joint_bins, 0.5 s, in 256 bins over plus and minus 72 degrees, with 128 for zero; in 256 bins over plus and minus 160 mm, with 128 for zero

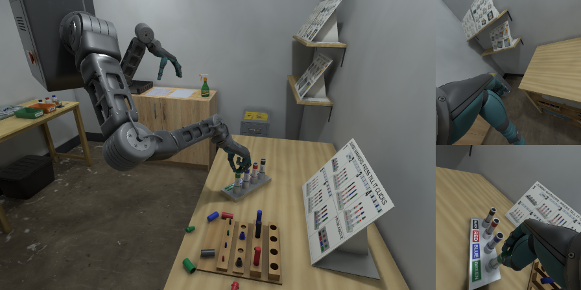R joints -15 45 -7 108 7 -63 64, 443 -436 136, 2 1 -100, 80 -59 1, 9, tips 14 34 124, 24 55 125, 6 59 125, -10 43 55. L joints 20 -7 -27 128 -15 -115 18, 454 70 421, 0 0 -100, -100 0 0, 96, tips 15 12 123, 21 -106 124, 4 -106 125, -13 -107 122. Torso joints 568. Camera -189 -1026 669, 59 67 -44, 76 -65 2

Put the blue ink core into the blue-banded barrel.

128 128 128 128 128 128 128 76 127 120 128 128 140 128 128 136 128 128 128 132 128 128 128 128 128 128 128 255 128 128 128 128 128 128 128 128 128 128 128 128 128
